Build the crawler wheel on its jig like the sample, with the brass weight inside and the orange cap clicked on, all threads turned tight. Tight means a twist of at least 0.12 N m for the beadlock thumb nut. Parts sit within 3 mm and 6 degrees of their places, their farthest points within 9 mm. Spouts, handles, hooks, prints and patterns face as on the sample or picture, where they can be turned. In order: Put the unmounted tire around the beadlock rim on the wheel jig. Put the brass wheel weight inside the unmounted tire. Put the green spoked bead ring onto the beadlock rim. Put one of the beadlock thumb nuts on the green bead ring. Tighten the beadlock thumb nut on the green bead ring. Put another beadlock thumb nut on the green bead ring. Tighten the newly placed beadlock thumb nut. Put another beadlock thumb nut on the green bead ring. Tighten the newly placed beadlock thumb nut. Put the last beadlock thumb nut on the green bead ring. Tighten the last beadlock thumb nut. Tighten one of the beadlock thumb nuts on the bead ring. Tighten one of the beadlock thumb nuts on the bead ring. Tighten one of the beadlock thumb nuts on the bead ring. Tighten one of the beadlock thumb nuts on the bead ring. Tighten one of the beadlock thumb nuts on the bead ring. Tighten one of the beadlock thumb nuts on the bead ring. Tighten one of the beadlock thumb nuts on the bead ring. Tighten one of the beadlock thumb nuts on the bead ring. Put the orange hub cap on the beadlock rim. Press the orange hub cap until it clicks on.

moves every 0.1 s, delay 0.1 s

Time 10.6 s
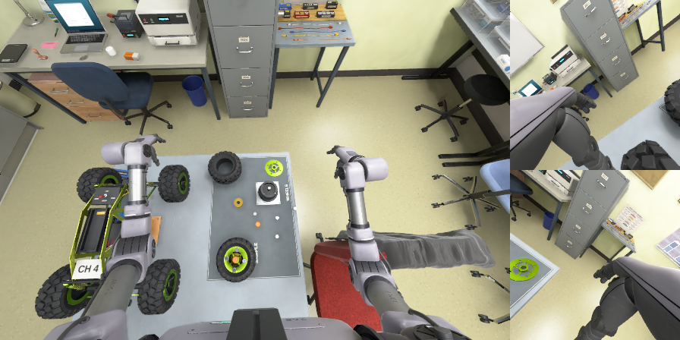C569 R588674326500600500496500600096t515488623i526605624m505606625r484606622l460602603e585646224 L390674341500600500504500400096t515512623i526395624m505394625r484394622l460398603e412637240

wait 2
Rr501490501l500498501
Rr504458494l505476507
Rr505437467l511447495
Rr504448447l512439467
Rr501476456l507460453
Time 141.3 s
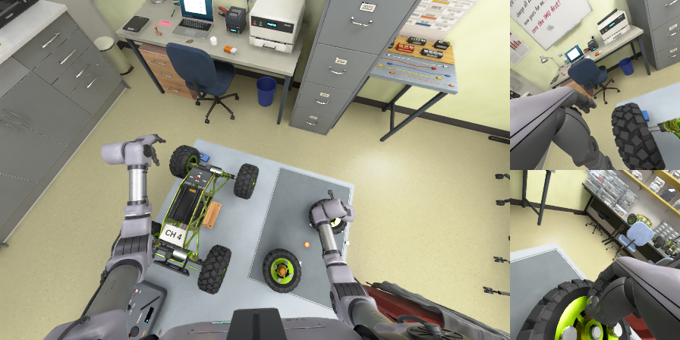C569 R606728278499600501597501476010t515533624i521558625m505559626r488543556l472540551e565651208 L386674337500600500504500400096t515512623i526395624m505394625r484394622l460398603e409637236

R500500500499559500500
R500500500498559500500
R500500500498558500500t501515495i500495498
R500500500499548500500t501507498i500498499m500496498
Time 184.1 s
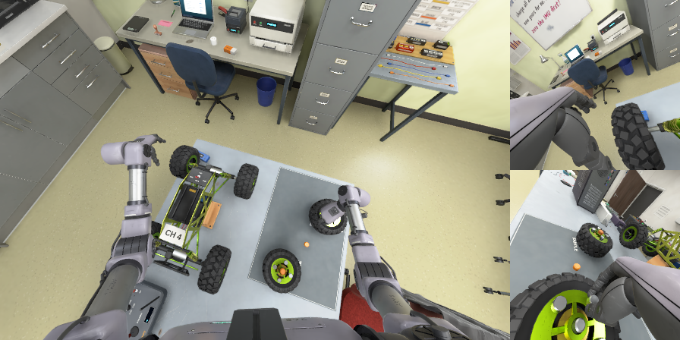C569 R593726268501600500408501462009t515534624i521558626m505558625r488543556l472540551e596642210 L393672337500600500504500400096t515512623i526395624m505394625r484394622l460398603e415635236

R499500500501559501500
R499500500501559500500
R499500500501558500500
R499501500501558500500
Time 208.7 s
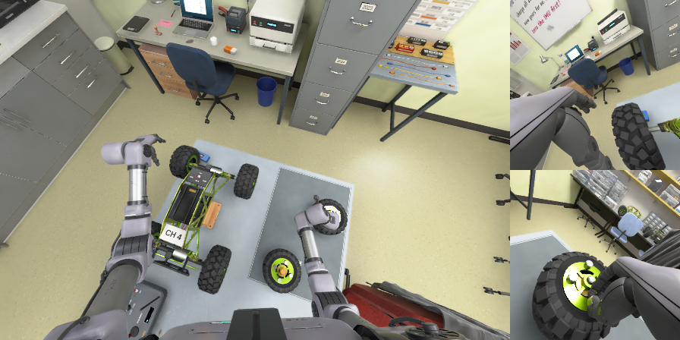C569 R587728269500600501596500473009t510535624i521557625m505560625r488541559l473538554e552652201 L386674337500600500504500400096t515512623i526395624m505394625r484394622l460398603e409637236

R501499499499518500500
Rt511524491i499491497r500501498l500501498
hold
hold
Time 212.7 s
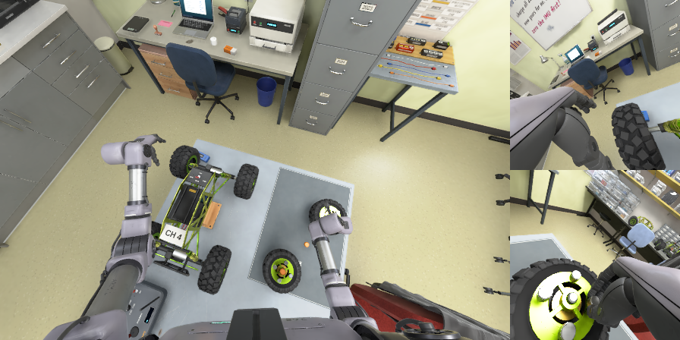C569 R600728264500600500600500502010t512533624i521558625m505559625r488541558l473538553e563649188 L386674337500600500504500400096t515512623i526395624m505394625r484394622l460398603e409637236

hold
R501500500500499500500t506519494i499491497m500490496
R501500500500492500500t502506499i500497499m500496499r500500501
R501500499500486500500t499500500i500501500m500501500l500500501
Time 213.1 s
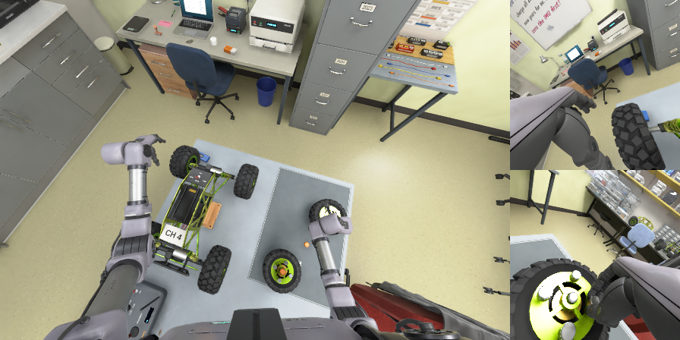C569 R600728264500600500600500504010t512533624i521558625m505560625r488542556l473539552e564649187 L386674337500600500504500400096t515512623i526395624m505394625r484394622l460398603e409637236

R500500499500489500500t500500499
Rt500500499i500501500
R500500500500499500500i500501500m500501500
Rt500498500i500503500m500503500
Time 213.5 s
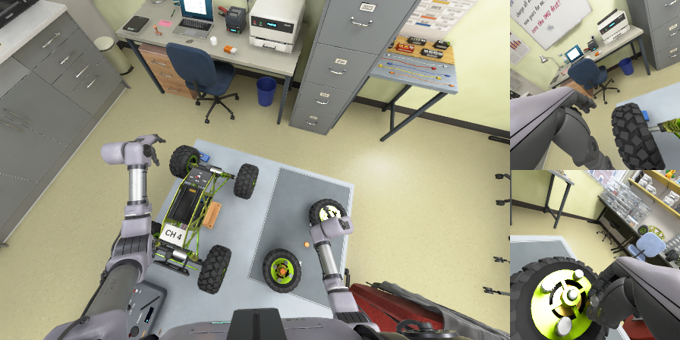C569 R600728264500600500599500516014t511531624i522560626m505561625r488542557l473539553e564648185 L386674337500600500504500400096t515512623i526395624m505394625r484394622l460398603e409637236

Rt500497500i500504500m500504500
hold
Rt501499500r500499502l500499502
Rt502500501r500499505l500499504
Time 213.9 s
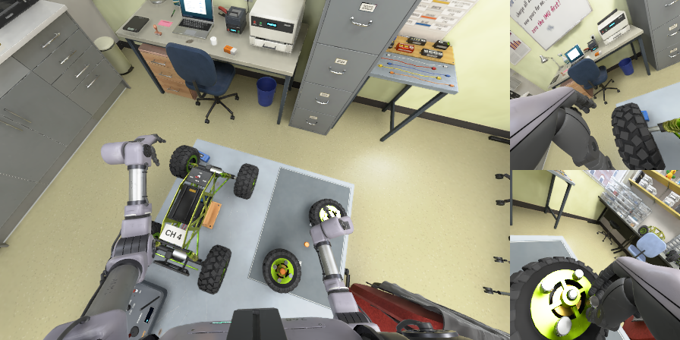C569 R601728264500600500599500517021t511528624i522564626m505565625r488542557l473539553e565648185 L386674337500600500504500400096t515512623i526395624m505394625r484394622l460398603e409637236

R499500500500498500500t503501501r500499506l500499505
R499500499500497500500t503502501i500498500m500498500r500499507l500500505
R499500499500497500500t502505500i499494500m500495500
Rt501507500m500495500
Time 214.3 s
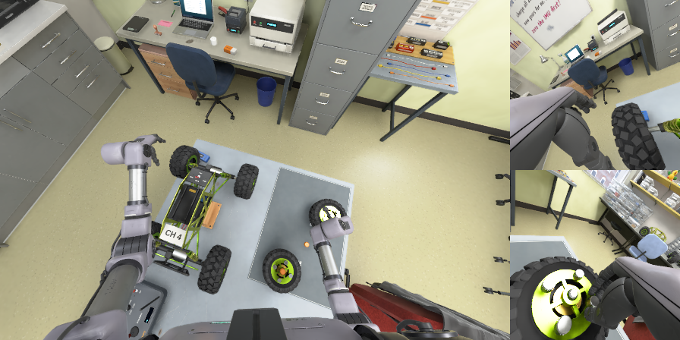C569 R600728264500600500598500519019t514530625i522563626m505564626r489540565l473538559e565648184 L386674337500600500504500400096t515512623i526395624m505394625r484394622l460398603e409637236

Rt500507500i499494500m500494500
Rt500501499i500499499m500494499
Rt501507498i500495499m500497499
Rt502517494i499490496m500494496r500500498l500500498
Rt502521493i499488496m500493496r500500497
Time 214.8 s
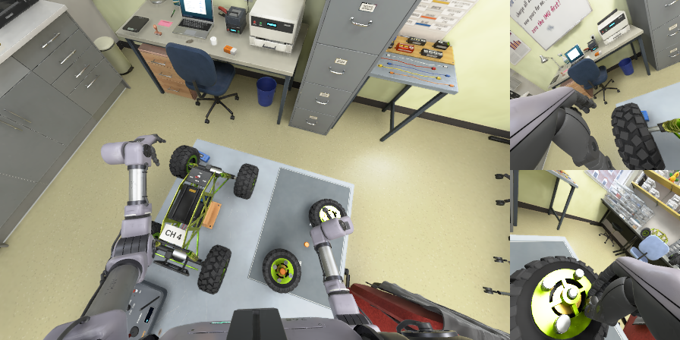C569 R606726263500600500598500520012t515532625i522560626m505559626r489540566l473538559e571646183 L393672337500600500504500400096t515512623i526395624m505394625r484394622l460398603e415635236

R500500500500502500500m500492496l500500497
R500500500500511500500t503520493r500500497
R500500500500521500500r500500497l500500498
R501500501500532500500t504521493m500491496l500500498
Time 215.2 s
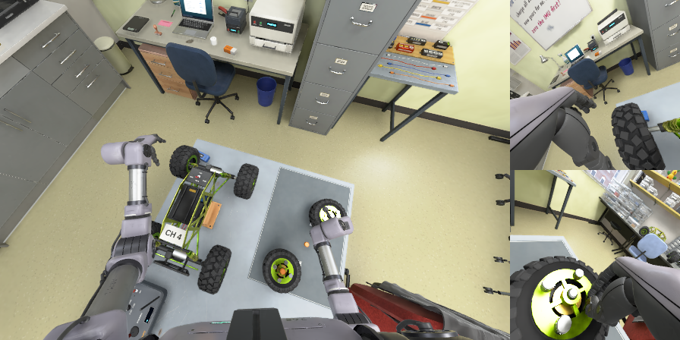C569 R600728264500600500599500510011t514534624i522559626m505559625r489540563l473538556e563649187 L386674337500600500504500400096t515512623i526395624m505394625r484394622l460398603e409637236

R501500501499537500500i499489496r500500497l500500498
R501500500499535500500l500500498
R500500500499529500500t506523492m500489495r500501497l500501498
R500500500500517500500t508525490i499490496m500487494l500501498
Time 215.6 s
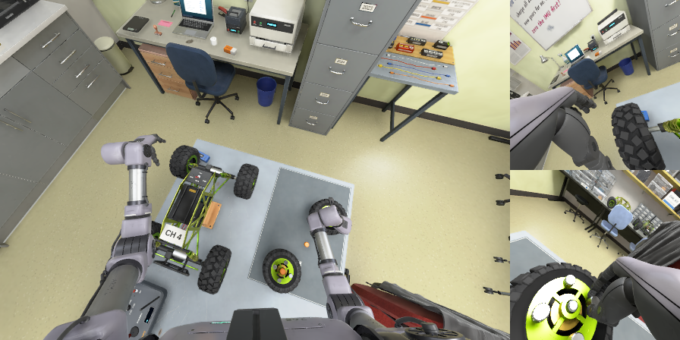C569 R601728264500600501593500464009t511534624i521557625m505560625r489540559l473538554e562651199 L386674337500600500504500400096t515512623i526395624m505394625r484394622l460398603e409637236

Rt509526490i499489496m500486494r500501498l500501498
Rt510526490m500486493r500501498l500501498
Rt511526490
Rt508520493i499492497m500489495
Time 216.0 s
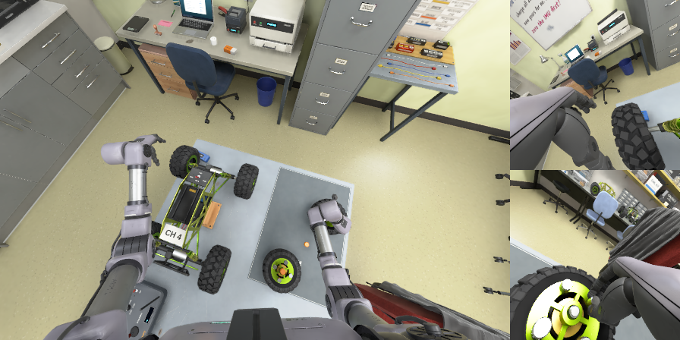C569 R601728264500600501589500454009t510535624i521556625m505560625r488541557l472539551e562651200 L386674337500600500504500400096t515512623i526395624m505394625r484394622l460398603e409637236

R499500498500494500500t503507498i500497499m500496499r500500501
R498500498500488500500t499500500i500501500m500501500l500499501
R498500498500490500500t500499500
Ri500501500m500501500
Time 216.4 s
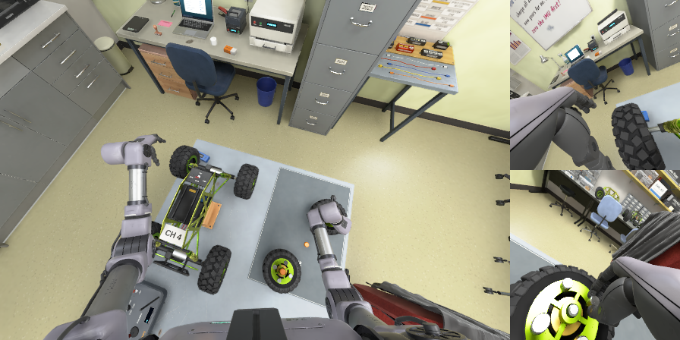C569 R600728264500600501593500464012t510533624i521558625m505562626r488541557l472539552e562651197 L386674337500600500504500400096t515512623i526395624m505394625r484394622l460398603e409637236

Rt501500500
Rt500498500i500502500m500503500
Rt502495499i501506499m500505499r500499503l500500502
Rt503496499i501507499r500499505l500499505
Rt504498500i501506499m500501500r500499506
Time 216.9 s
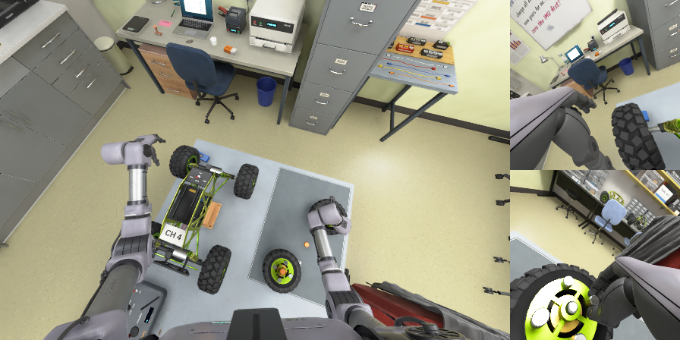C569 R600728264500600501594500465019t511530624i522562625m505565625r488541559l473539553e562651197 L386674337500600500504500400096t515512623i526395624m505394625r484394622l460398603e409637236

R500499499499498500500t503499500i500503500m500501500r500499505l500499505
R500495499499493500500t502499501i500501501m500502501r500500504
R501491501500486500500
R502488504501478500500l500500501
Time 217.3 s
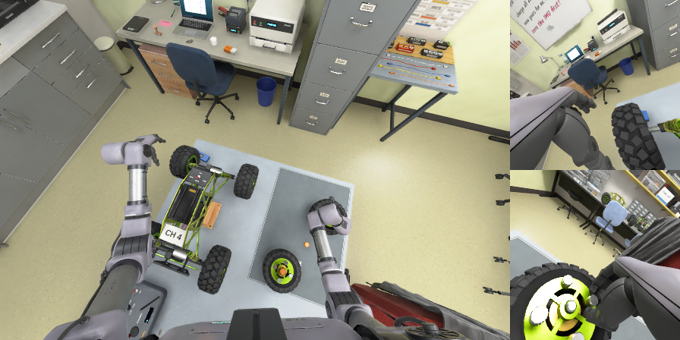C569 R600727263500600500596500471024t515528624i522567625m505567625r489540565l473537559e562650194 L386674337500600500504500400096t515512623i526395624m505394625r484394622l460398603e409637236

R504488509501471500500m500499500
R507492518500467500500m500499500
R510496525500466500500
R511500527500466500500
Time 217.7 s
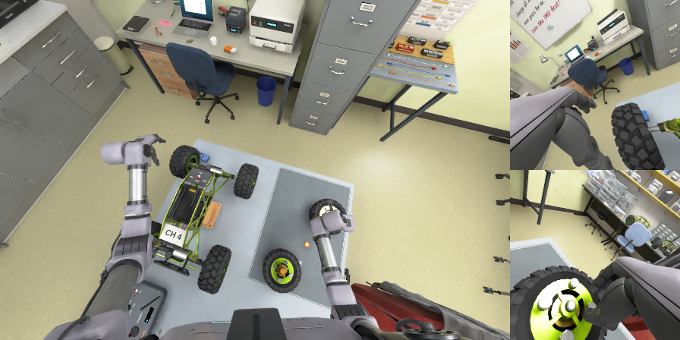C569 R602723268500600500599500511025t515527625i522567626m505567626r489540566l473537559e566649189 L386674337500600500504500400096t515512623i526395624m505394625r484394622l460398603e409637236

R510503522501468500500
R506509514501471500500
R503512506501476500500t500504500i500497500m500497500
R500512501500481501500t500506500i499494500m500494500
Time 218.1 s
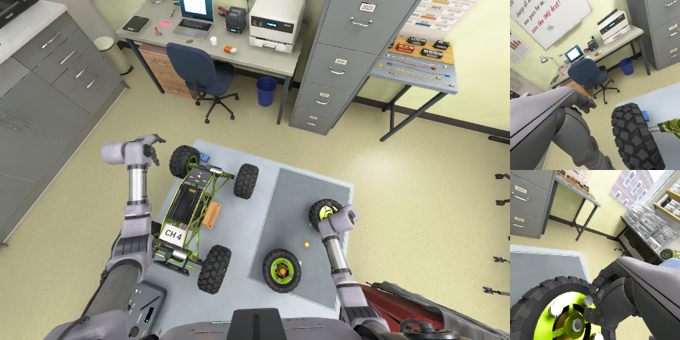C569 R605725276500600500586500552024t515527625i522567626m505567626r489540566l473537559e573648187 L386674337500600500504500400096t515512623i526395624m505394625r484394622l460398603e409637236

R500509500500487501500t500506500
R500504500t500506500i499494500m500494500
Rt500505500i500499500m500494500
Rt500503499i500497499m500498499
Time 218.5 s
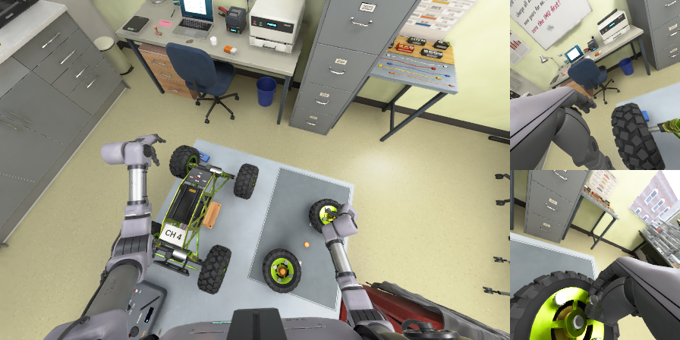C569 R611726276500600500576500564013t515533625i522562626m505560626r489540566l473537559e580645186 L393672337500600500504500400096t515512623i526395624m505394625r484394622l460398603e415635236

Rt501512496i499493498m500495497r500500499l500500499
R500501500500503500500t502521492i499488496m500491495r500500497l500500497
R500501500500513500500t502517494i499490497m500492496
R500500501500524500500t502517494i499489496m500491496r500500497
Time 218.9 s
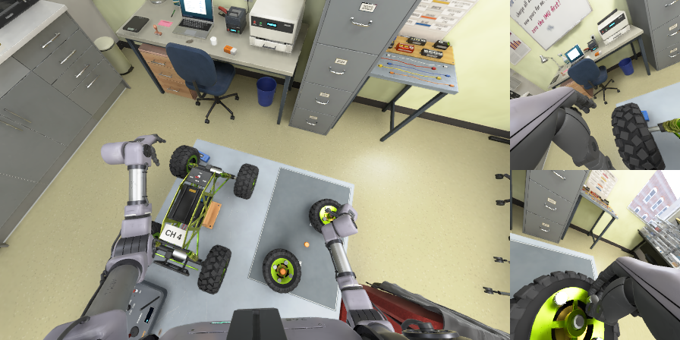C569 R605728276500600500578500562010t514535624i522560626m505559625r489540564l473537558e574647187 L386674337500600500504500400096t515512623i526395624m505394625r484394622l460398603e409637236

R500500501500534500500r500500497l500500498
R500500501500537500500t505520493i499489496m500490496l500500498
R500500500499534499500t507523491i499488496m500489495r500500497l500500498
R500500500499527500500t509525490i499488496m500487494r500501497l500501498
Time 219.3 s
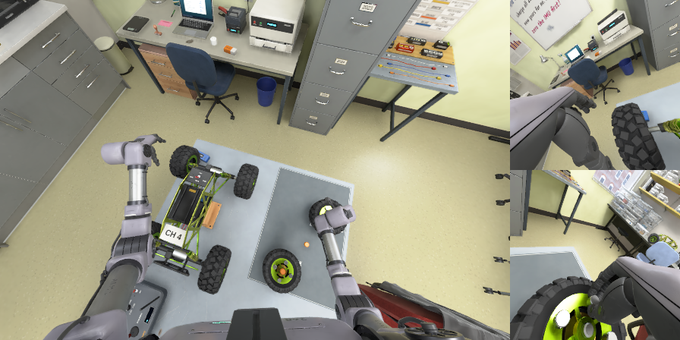C569 R605728277500600501599500515010t510534624i521559625m505560626r489540560l473537555e567650197 L386674337500600500504500400096t515512623i526395624m505394625r484394622l460398603e409637236

R500500500499515500500t510526490l500501498
Rm500486493r500501498l500501498
Ri499490496m500485493r500501498l500501498
R500500499500500500500
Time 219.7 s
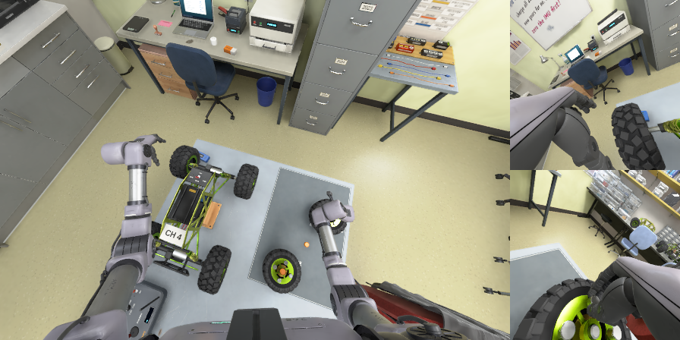C569 R605728277500600500600500502009t512535624i521558625m505561626r488542557l473539552e566651201 L386674337500600500504500400096t515512623i526395624m505394625r484394622l460398603e409637236

R500500499500498500500t506517494i499493498m500490496
R500500499500491500500t501504499i500499500m500498499r500500501l500500501
R500500499500486500500t500499500i500501500m500501500r500499501l500499501
R500500498500489500500
Rt500500499i500501500m500501500
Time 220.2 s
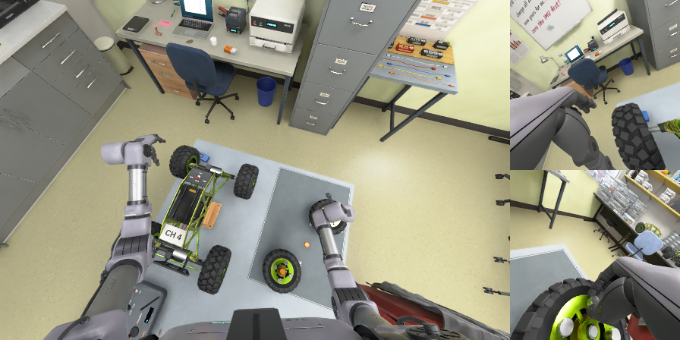C569 R605728277500600500599500514013t512533625i522559625m505562626r488542557l473539553e567650198 L386674337500600500504500400096t515512623i526395624m505394625r484394622l460398603e409637236

Rt500500499m500501500
Rt500497500i500503500m500504500
Rt500496500i500504499
Ri500504499m500502500
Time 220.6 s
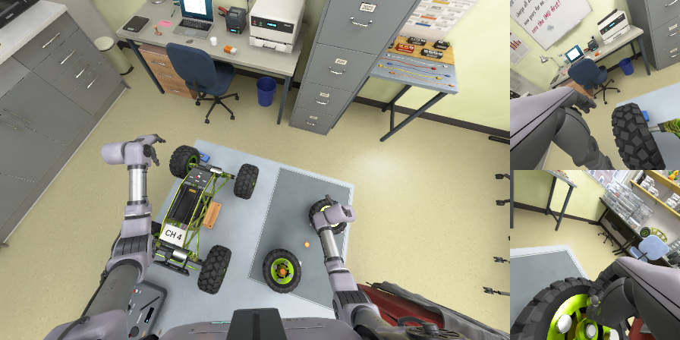C569 R605728277500600500599500517017t512531624i522562625m505565626r488541557l473538553e567650197 L386674337500600500504500400096t515512623i526395624m505394625r484394622l460398603e409637236

Ri500502500
hold
R500501500500498500500i500499501
R499501499500497500500t503501500i500499500m500496499r500499509l500499507
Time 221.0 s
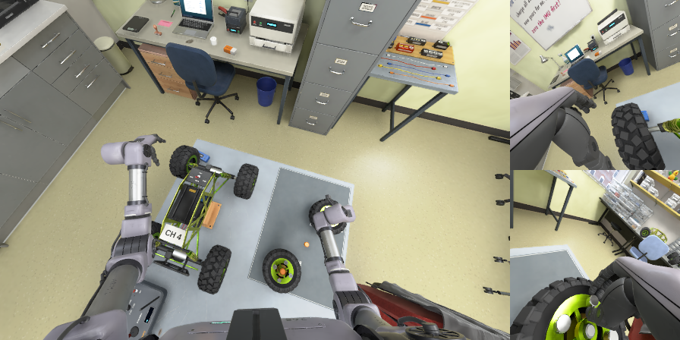C569 R612726276500600500598500517020t512530624i522564625m505566626r488541557l473538553e573648196 L393672337500600500504500400096t515512623i526395624m505394625r484394622l460398603e415635236

R499500499500497500500t503504501i500496500m500494500
Ri499494500m500494500
Rm500495500
Ri500498499m500498499
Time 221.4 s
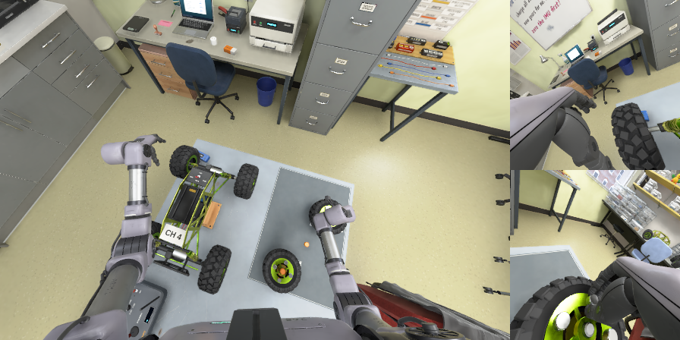C569 R606728277500600500598500520013t515532625i522561626m505560626r489540566l473537559e567650196 L386674337500600500504500400096t515512623i526395624m505394625r484394622l460398603e409637236

Rt501511496i500495498m500495497r500500499l500500499
Rt502521492i499491496m500491495r500500497l500500497
Rt503525489i499487495m500488494
R500500501500503500500t502523491r500500497
R501500501500513500500i499486495r500500497l500500498
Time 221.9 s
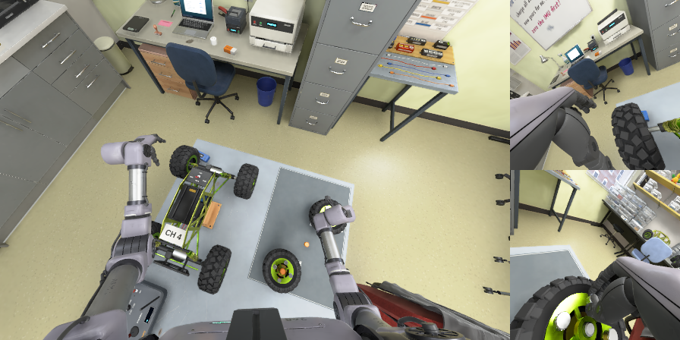C569 R605728277500600500598500520009t515535624i522561625m505559625r489540564l473537557e567650197 L386674337500600500504500400096t515512623i526395624m505394625r484394622l460398603e409637236

R501499501500524500500l500500498
R501499501500533500500t503523491i499487496r500500497l500500498
R501500500500537500500i499488496r500500497l500500498
R501500500499534500500
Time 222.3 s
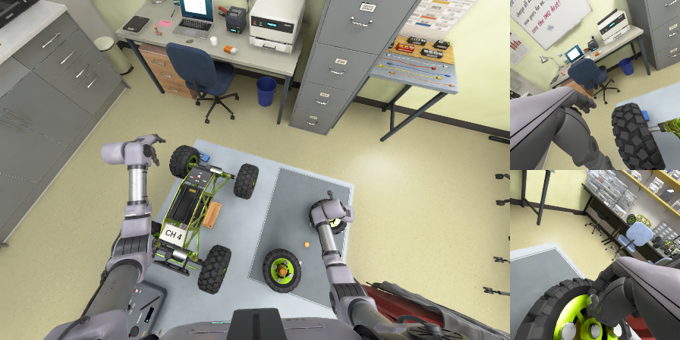C569 R606728277500600501599500484009t511535624i522559625m505559625r489540560l473537555e565651207 L386674337500600500504500400096t515512623i526395624m505394625r484394622l460398603e409637236

R501499499499527500500t509523491m500488495r500501497l500501498
R500499499499515500500
hold
Rt511523491i499490496m500487494r500501499l500501499
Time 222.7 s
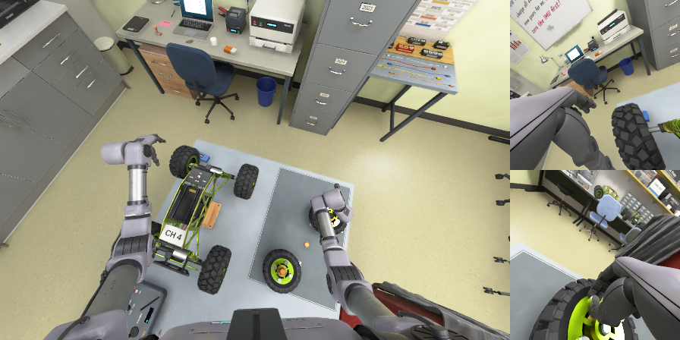C569 R606728277500600500589500454009t510535624i521558625m505560625r488541557l473538553e565650214 L386674337500600500504500400096t515512623i526395624m505394625r484394622l460398603e409637236

hold
R500500499500498500500t508516495i499494498m500491497
R500500498500492500500t502504499i500498499m500498499
R500499498500488500500t499500500i500501500m500501500r500499501l500499501
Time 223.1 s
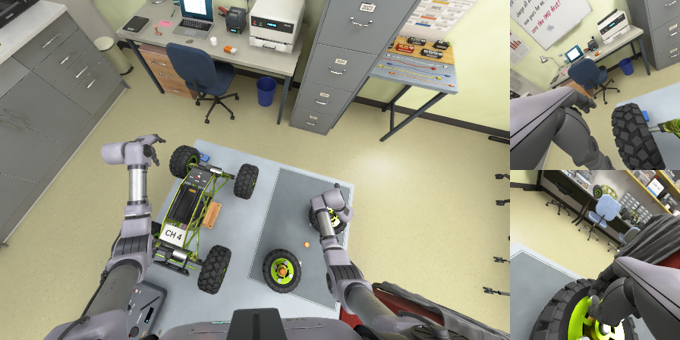C569 R606728277500600500591500458010t510534624i521559625m505560626r488542556l473539552e565651213 L386674337500600500504500400096t515512623i526395624m505394625r484394622l460398603e409637236

R500500498500491501500t500499500
Ri500501500m500501500
Rt501500500i500501500m500501500
Rt500497500i500503500m500504500
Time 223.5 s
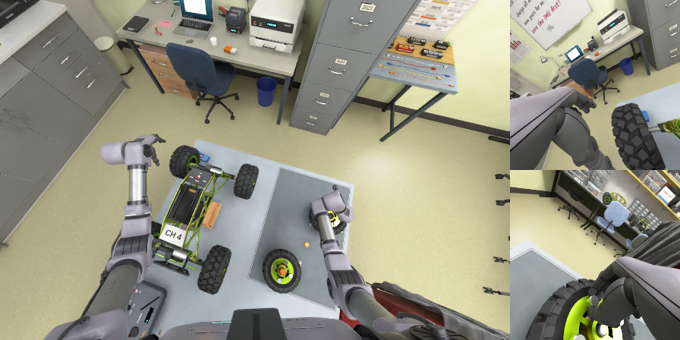C569 R606728277500600500594501465014t509532624i522561625m505561626r488541557l473538553e565651211 L386674337500600500504500400096t515512623i526395624m505394625r484394622l460398603e409637236

Rt500496499i500504500
hold
Rt502498500r500500502l500500502
Rt503500501r500499505l500500504
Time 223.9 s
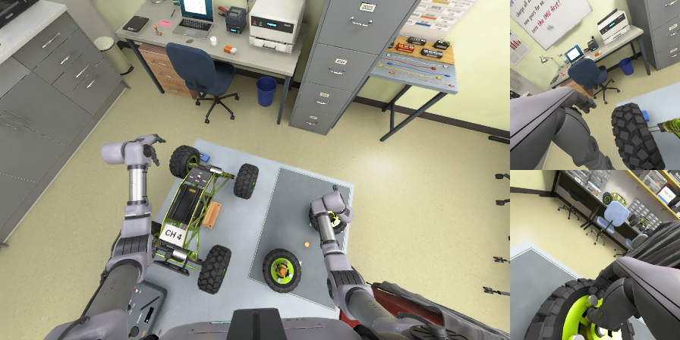C569 R606728277499600500594501465021t510529623i522564625m505565626r488541557l473538553e565651211 L386674337500600500504500400096t515512623i526395624m505394625r484394622l460398603e409637236

R500498500500498500500t504498501i500503500m500502500r500499506l500500505
R500494500500493500500r500499506
R499491500500485500500t502498500l500500503
R496488502500477500500r500500503
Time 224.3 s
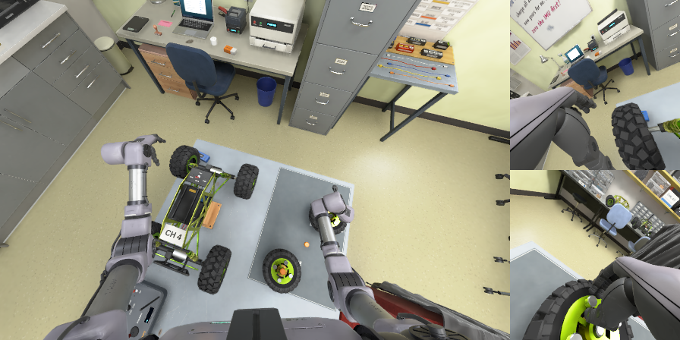C569 R606726277499600500597500475025t514527624i522567625m505567626r489540564l473538558e565651207 L386674337500600500504500400096t515512623i526395624m505394625r484394622l460398603e409637236

R489488504500471500500t501500500
R480492507500467500500
R473498509501466500500
R472502510501468500500
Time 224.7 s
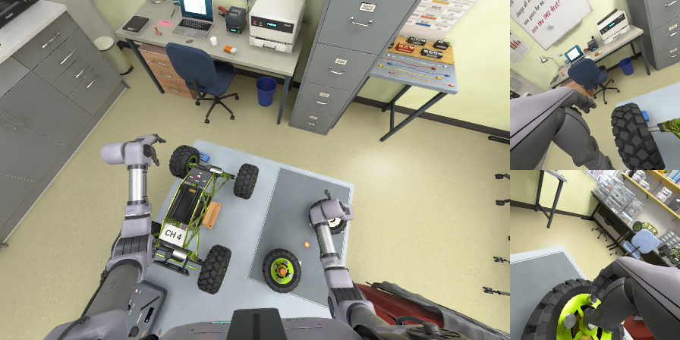C569 R605721279500600500598500518025t515527624i522567625m505567626r489540566l473538559e569649196 L393672337500600500504500400096t515512623i526395624m505394625r484394622l460398603e415635236

R477504509501469500500
R485509506500472500500
R494512502500476500500t500503500i500498500m500497500
R499511500501481501500t500505500i500496500m500494500
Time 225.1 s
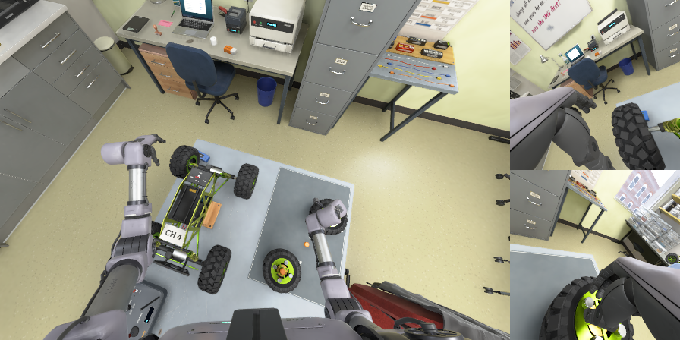C569 R592726282501600499583500555024t515527624i522567625m505566626r489540566l473538559e561650192 L386674337500600500504500400096t515512623i526395624m505394625r484394622l460398603e409637236

R500508499501488501500i500496500
Rt500504500i500496500m500494500
R500502501500498500500t500504500i500495500m500494500
Rt500504500m500499499
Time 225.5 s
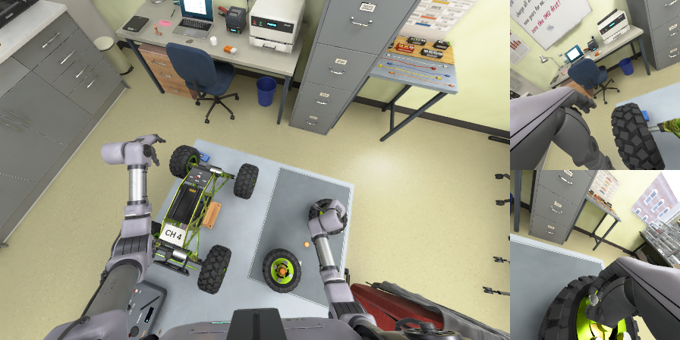C569 R598726281500600500576500565014t515532624i522562625m505560626r489540566l473538559e569648190 L393672337500600500504500400096t515512623i526395624m505394625r484394622l460398603e415635236

Rt500499500
R499500500500505500500t501509497i500497499m500495498r500500499
R499500500500514500500t502516494i499493497m500490496r500500497l500500497
R499501501500525500500t502518494i499492497
